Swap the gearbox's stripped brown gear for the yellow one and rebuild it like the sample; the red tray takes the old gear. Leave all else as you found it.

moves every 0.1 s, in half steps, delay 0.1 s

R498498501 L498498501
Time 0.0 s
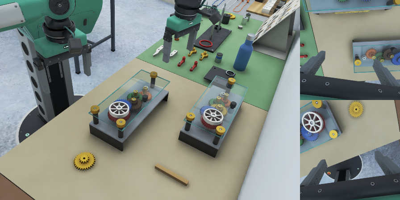C540 R453599384500600500429500429110e370558344 L529600429500600501430500429110e559555516

B500496506
B501488521
L498498501 B502477538
B503469551
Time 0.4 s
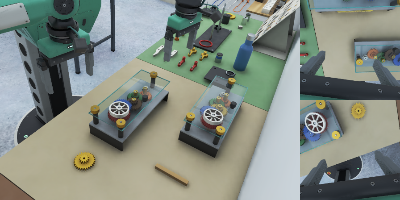C540 R457599383500600500434500425110e376558338 L531600433499600500434500425110e554555521

B504466556
B503468553
B502475542
B501486525
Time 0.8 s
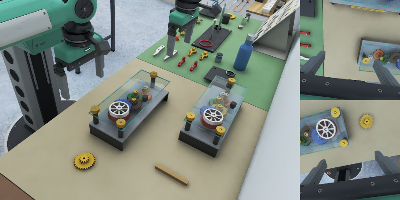C540 R465599381500600500445500416110e389558327 L531600440500600501445500416110e544555531

hold
hold
hold
hold
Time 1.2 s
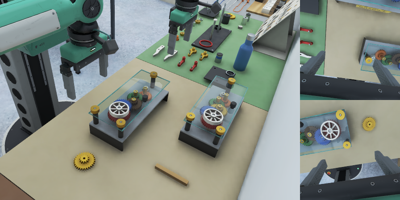C540 R467599382500600500447500415110e395558324 L531600443499600500448500415110e540555535

hold
R517498503500512500460 L485498493500516500460
R536498506500526500500 L474498487500530500460
R545502508500532500500 L470500485500536500460
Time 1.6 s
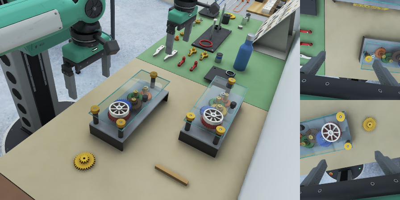C540 R469599382500600500442500418099e396557324 L529599442499600501441500419097e540555534

R546508506500534500500 L468500483500538500460
R545514508500536500500 L467502482500538500467
R542518507499536498500 L468504483500538500500
R536526506499534498500 L470506485500538500500
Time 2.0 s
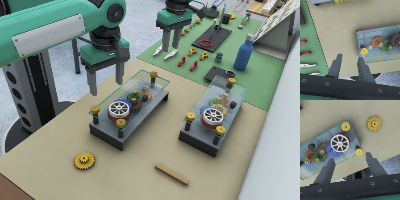C540 R480602383500600500423500437070e405557327 L523600438500600501421500439035e540556528

R528536505499534498500 L470510485500536500500
R518542504500534500500e518512504 L471514484500536500500e500506476
R512542504500532500500 L472518485499538498500e501508480
R506538501499526498500 L477522489499538498500e501512484
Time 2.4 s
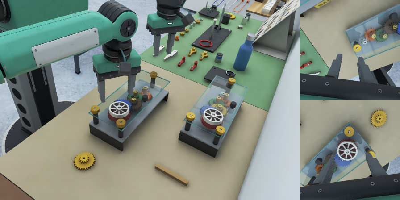C540 R486610384500600500409500459070e410560328 L516603434500600501407500464035e540557523

R500532503499518498500 L480526492500536500500
R498518501500510500500 L483528493500536500500
L487532495500538500500
L492532496500538500500
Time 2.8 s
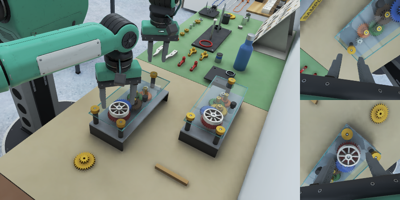C540 R486616384500600500405500470070e411562328 L512610432500600501400500496035e541561519

L494532499500536500500
L496532501500530500500
L497528500500522500500
L498516501500512500500
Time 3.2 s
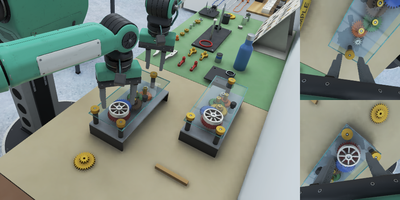C540 R486616384500600500405500470070e411562328 L511617431500600501402500518035e541566519

hold
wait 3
R500498503
R498496504 L500496503
R498496504 L498496504
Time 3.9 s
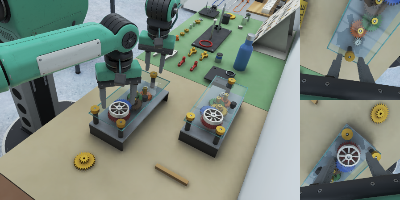C540 R486616384500600500405500470070e411562328 L512618431500600501402500520035e541566519

hold
L498498501
hold
R500502503
R502514503
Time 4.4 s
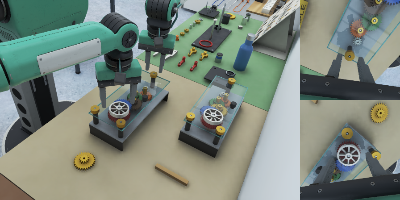C540 R486616384500600500405500470070e412562329 L512618432500600501402500520035e541566519

R503528505
R502532503
R500526503
R498512501
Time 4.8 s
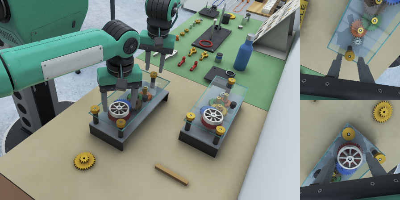C540 R487622385500600500405500470070e413565329 L512618432500600501402500520035e541566519

hold
R498500501
R498500501500500500460
R498498501500500500460
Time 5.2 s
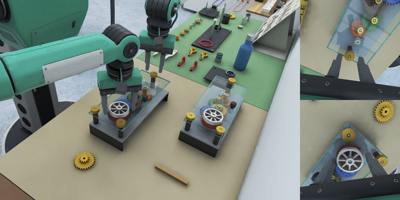C540 R487623385500600500405500470070e413566329 L511618432500600501402500520035e541566519

R498498501500500500460
R498498501499500498490
R498498501499500498490
R500498503500500500490
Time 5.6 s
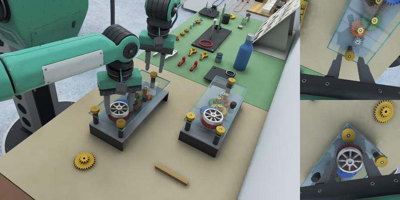C540 R487623385500600499405500470055e412566329 L512618432500600501402500520035e541566519

hold
hold
hold
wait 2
R498474501
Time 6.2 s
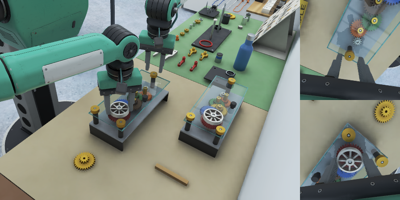C540 R487623385500600500405500470055e413566329 L511618432500600501402500520035e541566519

R503456498500502500500
R530456486500516500500
R559476473500530500500
R575492464500536500500
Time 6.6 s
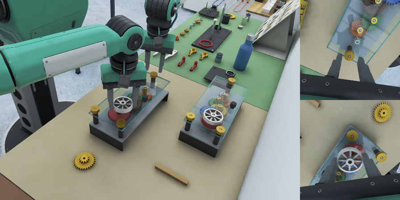C540 R494616381500600500402500481055e416563330 L511617432500600501402500520035e541566519

R577502463497538500500e545498522
R573518465497538500500e546504524
R567534467499538498500e542516521
R555556473499538498500e536526519
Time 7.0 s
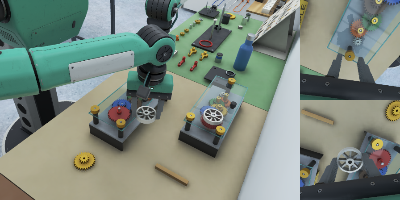C540 R508618374499600500400499506055e423563334 L512618432500600501402500520035e541566519

R539570479499538498500
R525582487499538498500
R514584492499538498500
R506574498499534498500
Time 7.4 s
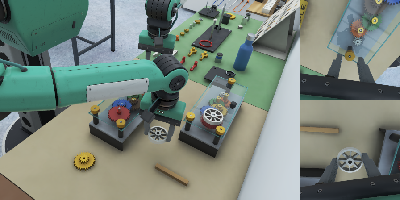C540 R516634370499600500406499534055e429569337 L512618432500600501402500520035e541566519

R502560499499526498500
R500540500499514498500
R498522501500504500500
R497508502
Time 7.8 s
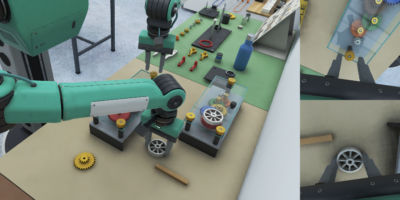C540 R517646370500600499413500549055e430576338 L512618432500600501402500520035e541566519

hold
hold
hold
R498502501500500500515
hold
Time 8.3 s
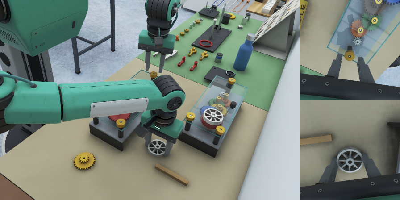C540 R517646370500600500413500549056e430577338 L512618432500600501402500520035e541566519

hold
hold
hold
hold
R498480501
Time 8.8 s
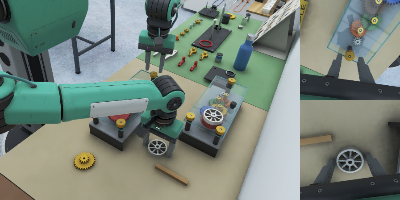C540 R517646370500600500413500549070e430577338 L512618432500600501402500520035e541566519

R497460500498502501465
R496440501500514500500
R494432502500526500500
R491430501500532500500
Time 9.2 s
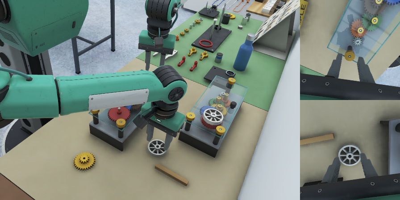C540 R517637370500600500417500555036e430573337 L512618432500600501402500520035e541566519

R487432502500534500500
R480434502500534500500
R471438504500534500500
R460444502498534501500
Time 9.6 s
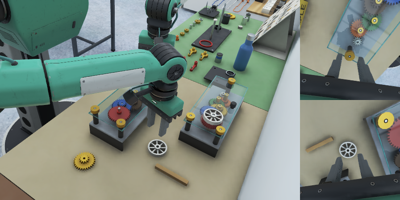C540 R513623370500600500433500574035e427567336 L512618432500600501402500520035e541566519

R450454502501534502500
R441468503501534502500e459482480
R433482503500534500500e453484479
R432492504500534500500
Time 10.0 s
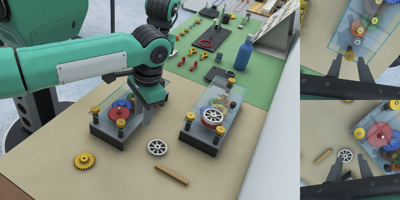C540 R500614370500600500458500591035e416561330 L512618432500600501402500520035e541566519

R435500505501532502500
R451508503501524502500
R472514502498516501500
R488512504
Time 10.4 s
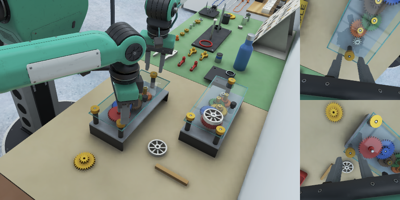C540 R490615371500600500475500597035e408561327 L511618432500600501402500520035e541566519

hold
hold
hold
R498512501 L500512503
R498526501 L500526503
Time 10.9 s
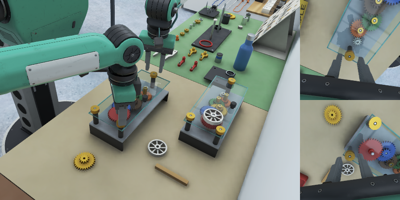C540 R489617371500600499476501597035e407562327 L511618432500600501402500520035e541567519

R498530501 L500530503e501514502
R498522501 L500526503e500506500
R498512501 L500514503e500506500
hold
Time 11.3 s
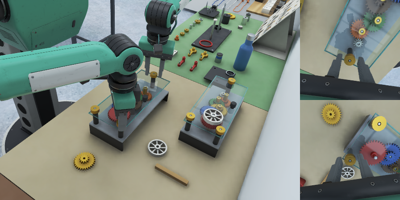C540 R489623371499600499476500597035e407565327 L512624432500600501402500520035e541569519

hold
R500498503500500500465 L498498501500500500465
hold
R498498501
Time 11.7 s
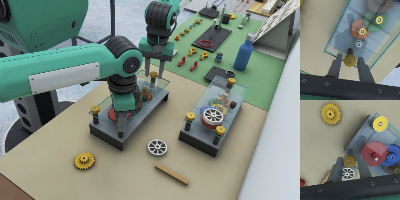C540 R489623371499600499476500597024e407565327 L512624432500600501402500520029e541569519

hold
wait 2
R498498501502456499500 L498498501500458500500
R498498501502410499500 L498498501498414501500
R498498501500394500500 L498498501498398501500e499496498
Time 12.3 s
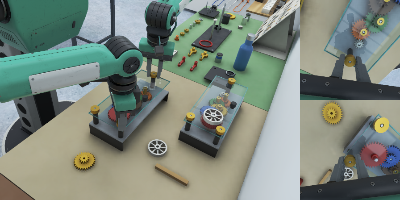C540 R489623371500600499455500589024e407565327 L512624432500600501400500498024e541569519

R500498503500394500500e503502500 L498498501500396500500
R500498503501394502500 L498498501500396500500
R500498503503392500500 L498498501498398501500
R500498503503392500500e503504500 L498498501498398501500
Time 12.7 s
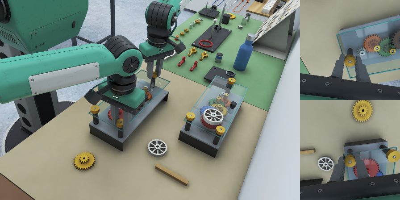C540 R489623371500600499404500529024e407566327 L512624432500600501430500428024e541568520

R500498503500394500500 L497498500500398500500
R500498503500394500500 L497498500499396498500
R500498503500392500500 L497498500497396500500
R500498503501392502500e503502500 L497498500498398501500
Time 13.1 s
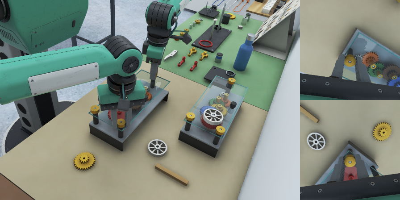C540 R489623371500600499408500460024e407566327 L512624432500600501491501400024e541568519

R498498504503394500500 L497498500498398501500e500500500
R498498504502394499500 L499498498498398501500
R498498504502392499500 L499498498497404500500
R498498504500392500500 L499498498497440500500
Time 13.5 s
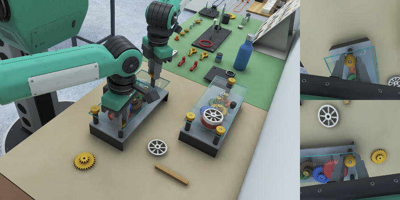C540 R489623371501600500466500406024e407567327 L512624432499600500563501423024e541568520

R498498504501400502500e507500503
R498498504501438502500 L499498498499496498500e500492500
Le499494496
hold
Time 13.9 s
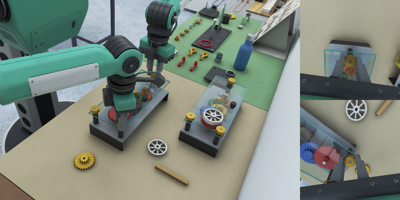C540 R489623371500600500531500405024e407567327 L512624432499600500582501442024e541567520

hold
R498498501502500499510 L499498498498502501510
R498498501502500499509 L499498498498502501509
hold
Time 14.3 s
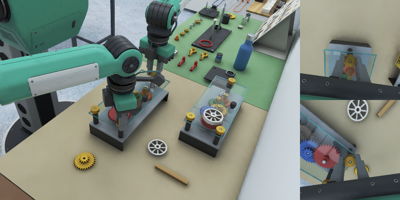C540 R489623371501600500533500406026e407567327 L512624432499600500582501443028e541567520

hold
R500498503500508500500 L498498504499508498500
R500498503498546501500 L498498504499546498500
R498498501498588501500 L498498501500588500500
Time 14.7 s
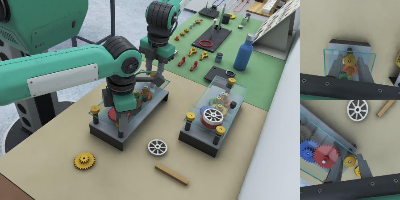C540 R489623371501600500526500404033e407567327 L512624432499600499578500437033e541568520

R498498501500606500500 L500500500502606499500e500502497
R498498501500610500500e504494502 L498498501502610499500
R498498501500610500500 L498498501500610500500
R498498501500610500500 L500498503500610500500
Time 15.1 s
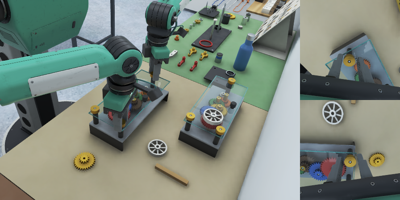C540 R489623371500600500450500414033e407566327 L512624431499600500509500400033e541568519

R498498501500610500500 L500498503500610500500e499500496
R498498501498610501500 L498498501500610500500
R498498501498610501500 L498498501500610500500
R500500503500610500500 L500500503502610499500e499500496
